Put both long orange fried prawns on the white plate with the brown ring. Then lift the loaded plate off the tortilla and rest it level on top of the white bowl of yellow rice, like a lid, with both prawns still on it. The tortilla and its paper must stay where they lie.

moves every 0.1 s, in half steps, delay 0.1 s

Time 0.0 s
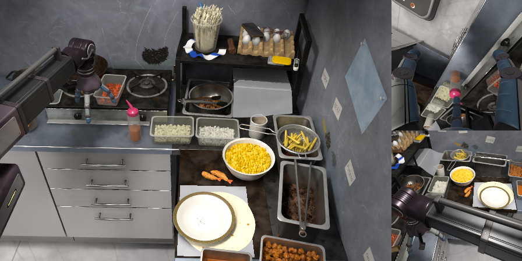C541 R406717535500600500501500600142t500418647i571541647m429541647e398656511

hold
R514500498499496496500t500506500i495497500m505497500
R539500497497490490500t500512500i490494500m510494500
R575498494492482481500t500511500i490494500m510494500
R612494489486472473500t500509499i491495499m509495499
R635490482480468468500t500506500i491495500m509495500
R645486477477464467500t500505500i490495500m510495500
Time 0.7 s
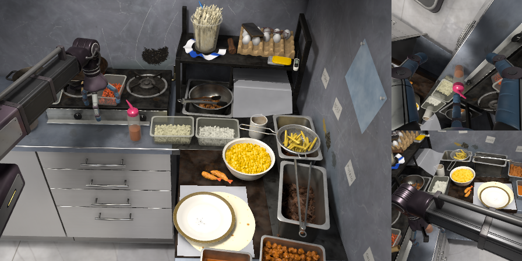C541 R419717533511599496490506599117t500433647i558533647m443533647e406656513

R645480475474464468500t500506500i490494500m510494500
R644476471472466469500t500507500i490494500m510494500
R641470469468466470500t500508500i490494500m510494500
R640466466466468471500t500508500i490494500m510494500
R637462462463470474500t500508500i490494500m510494500
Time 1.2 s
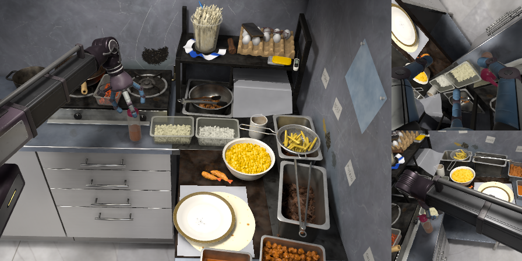C541 R450712527535592482469529590087t500443647i543525647m458525647e420656515

R634458459459472475500t500508500i490494500m510494500
R629454458458472477500t500508500i489494500m511494500
R625450458456474478500t500511500i489494500m511494500
R623446456454476480500t500512500i491495500m509495500
R618444454453478483500t500512500i495497500m505497500
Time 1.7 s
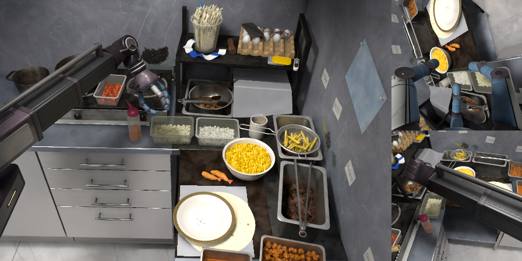C541 R479703518555577466459559569054t500457647i527516647m473516647e435656517

R615440452452480485500t500512500i497498500m503498500
R611438452450482486500t500501499i497498499m503498499
R595442456455486489500t500509497i486492494m514492494
R577450464462488491500t500504500i499500500m501500500
R549466477473492494500t500503501i503502501m497502501
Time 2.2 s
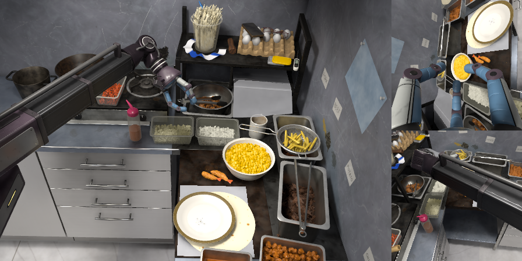C541 R502691508567557452458582539029t500471645i516510644m484510644e449656517

R526480488t500500501i505503502m495503502
Rt500502500i503502501m497502501
Rt500502500
hold
Rm499500500
hold
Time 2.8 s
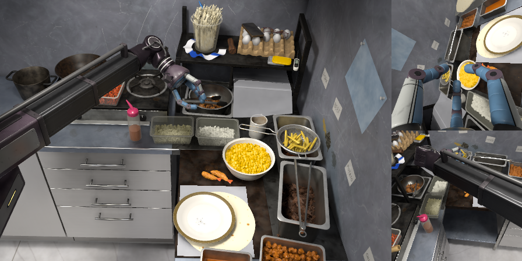C541 R507687506569551449459586530036t500474646i522513647m478513646e451656516

R500506500
R500512500
R500524500e500524500
R500534500e502532499
R500544500e502544499
R500554500e502550499
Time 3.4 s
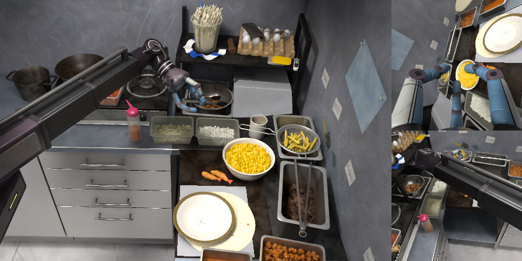C541 R507692506569551449459586530036t500474646i522513647m478513646e450661516

R499562498e504556499
R499572498e505558496
R499570498e504558499
R500568500e504558499
R500564500e502558501
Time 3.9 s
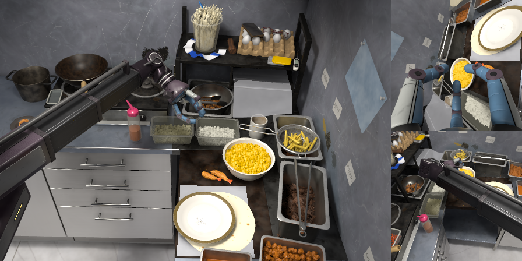C541 R507705506568552449458585531036t500474646i522513647m478513646e451673516

R500564500e502558501
R500564500e502558501
R500564500e502558501
R500564500e502558501
R500564500e502558501
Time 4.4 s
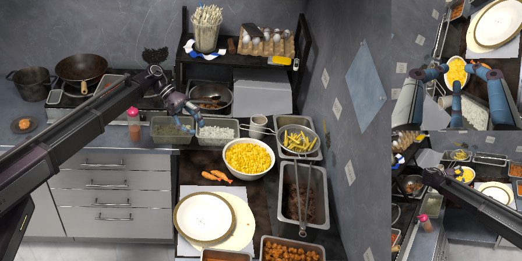C541 R507718506568553449458585531036t500474646i522513647m478513646e451686516

R500564500e502558501
R500564500e502558501
R500564500e502558501
R500564500e502558501
R500564500e502558501
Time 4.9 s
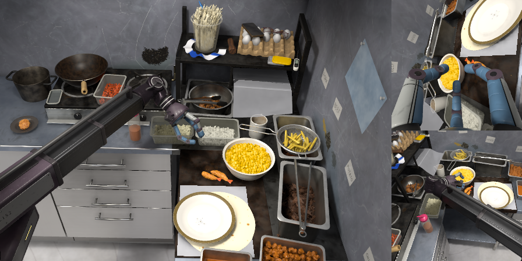C541 R507731506568553449458585531036t500474646i522513647m478513646e451698516

R500562500e502558501
R500564500e502558499
R500564500e502558499
R500564500e502558499
R502564499e502558499
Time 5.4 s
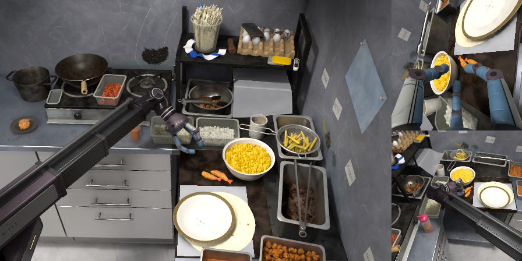C541 R507743506568553449458585531036t500474646i522513647m478513646e451711516

R502562499e502558499
R500564500e502558499
R500564500e500558500
R499560498e500558500
R499554498e499558502
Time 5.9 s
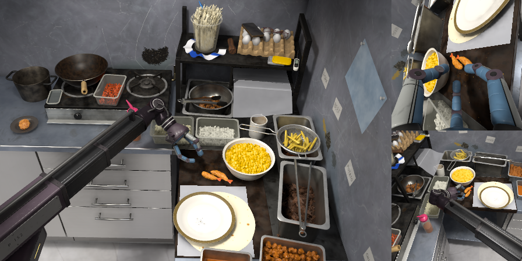C541 R507755506568552449458585531036t500474646i522513647m478513646e451723516

R500544500e497550503
R500532500e499536502
R500518500
hold
hold
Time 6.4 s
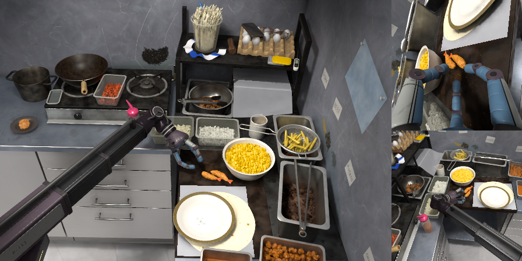C541 R507762506569551449459586530036t500474646i522513647m478513646e451730516

hold
R497502497500494500500
R496502493501488502500
R498504486501482502500
R506508479503478503500
R519512473504478505500
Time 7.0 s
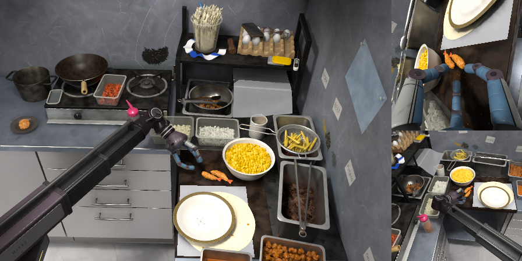C541 R506762505572552454456586528036t500474646i522513647m478513646e448730511

R529516470504482507500
R536518472505488509500
R539518476505492509500
R535518479505496509500
R530516482505498509500
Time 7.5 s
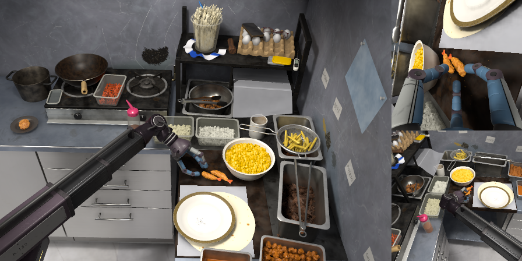C541 R513766499573557463449582526036t500474646i522513647m478513646e454730501

R520514490504500507500
R515512493504500505500t500502500i498498500m502499500
R507508496501500504500t500508500i493496500m507496500
R502506499501500504500t500502500i498499500m502499500
Rt500504499i494496498m506497498
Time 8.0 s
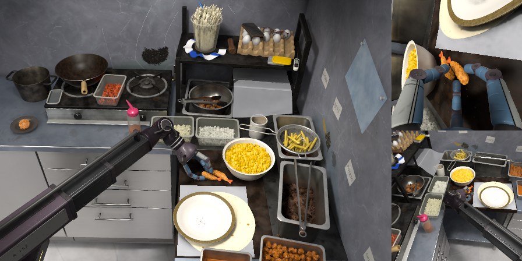C541 R516768497571562465445579527027t500479646i519511647m481511647e457730499

R498502501t500503500i497498500m503498500
R498502501t500504500i496498500m504498500
Rt500504500i501501500m499501500
R498502501501500502500t500501500i497499499m503499499
Rt500503498i492496496m507497496
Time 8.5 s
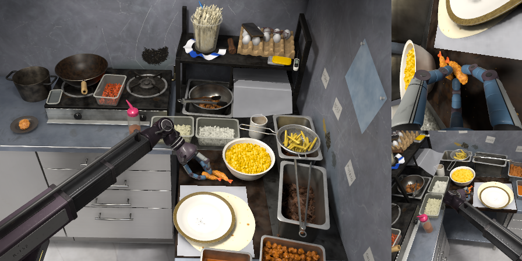C541 R516769497570562465444578528022t500483646i517509647m482510647e457730499

Rt500503498i491495496m509496496
R500502500t500503498
Ri492498497
hold
R500498500499500498500
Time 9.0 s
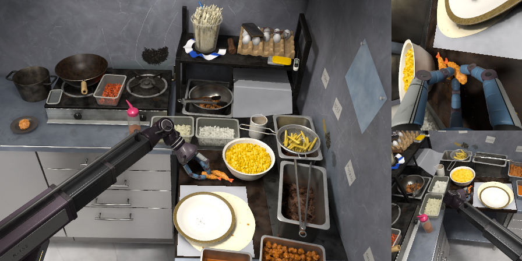C541 R516769498569563465443578528016t500486644i516506646m484507645e458730499

R498494501499500496500
R494486502498500492500
R489480505495500489500
R483472507491500484500
R478466511490500482500
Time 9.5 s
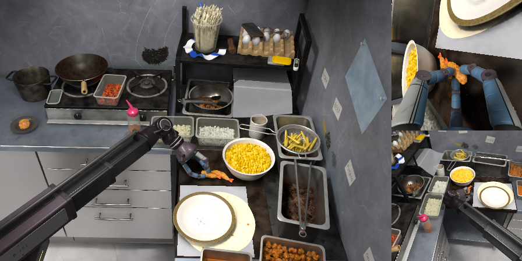C541 R515767498572559464447580526016t500487644i516506646m484507645e455730501

R478466511492500481500
R480470510493500485500
R487476506495500489500
R492484502496500493500
hold
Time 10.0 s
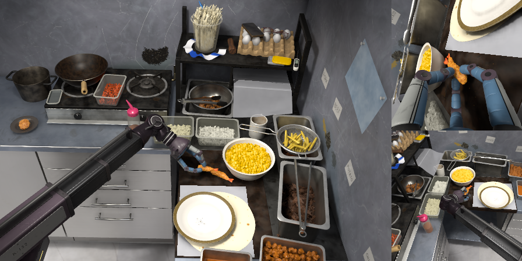C541 R511761500578549461456587522016t500487644i516506646m484507645e448731503

R498496501
hold
hold
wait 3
R500500485
R498498467
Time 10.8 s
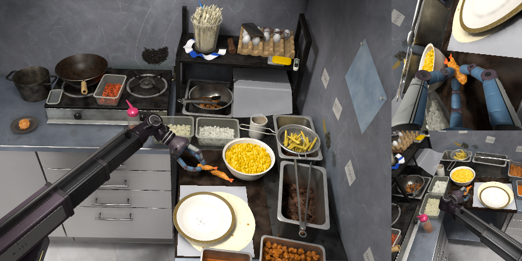C541 R511760500579547461457588521016t500487644i516506646m484507645e448731503

R498498440
R498498419
R498500398
R498500384
R497500375
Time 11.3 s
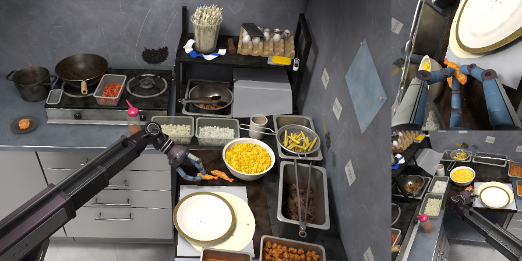C541 R510760483579548461457588521016t500487644i516506646m484507645e447731487

R499500373
R499502381501500502500
R500506396501498504500
R500514416504500507500
R500522439505500511500
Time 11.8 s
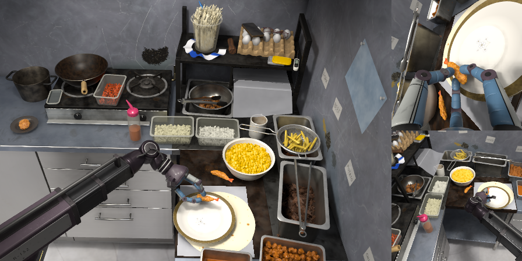C541 R510761459578549462456587522016t500487644i516506646m484507645e445731464

R502526464507500515500
R501526483507500515500
R503522495506500513500
R502516499505500509500
R500510500
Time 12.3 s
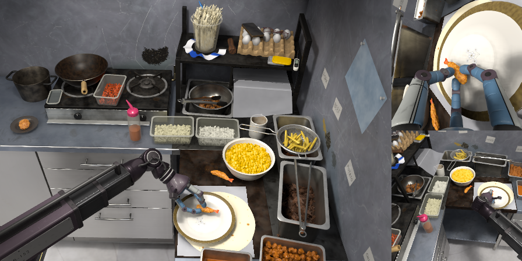C541 R510766454573558464448582525016t500487644i516506646m484507645e447731459

R500504500501500504500
hold
hold
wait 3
R501498498
Rt500497501i495501498m504499499
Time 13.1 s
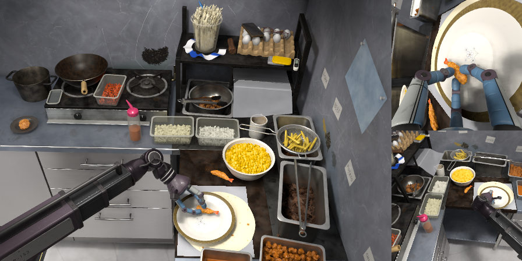C541 R510767454573559464447581526016t500487644i516506646m484507645e448731459

R501498496502500499500t500493502i501504500m499502500
Rt500490503i504506501m496504501
R501498498499500498500i505505501m496505501
Rt500496501i504504501m496504501
R502496499i502501500m498501500
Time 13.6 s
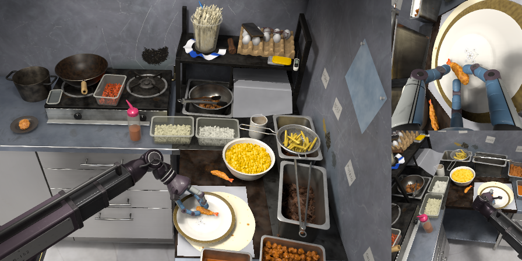C541 R511766454573559465447581526031t500476647i521512647m480512646e448730458

R500494500499500496500
R500488500498500492500
R498480501495500489500
R498470501491500484500
R497464505490500480500t500498500i502501500m499501500
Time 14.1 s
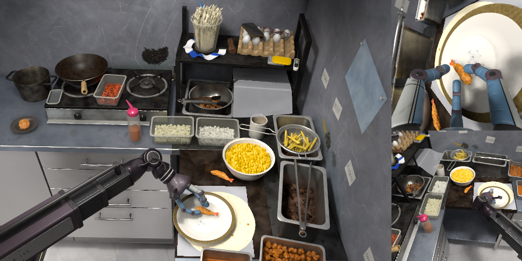C541 R511763454576554463452584524032t500476647i521512647m479512646e446730459

R498462520490502480500
R499466538493502483500i501501500
R503476566495504489500
R507488592498504494500
R511496618499506498500
